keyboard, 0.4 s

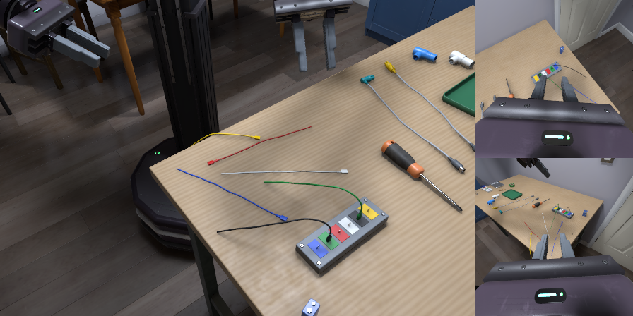R -250 318 561, 86 46 -23, -24 -5 -97, 24. L 107 309 495, 7 73 -67, -100 10 0, 30. Camera 605, -3 72 70, 100 4 0

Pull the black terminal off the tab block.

R> d12 f83 s40 i2 q11 j5 L> d12 f68 s55 i5 q13 j4
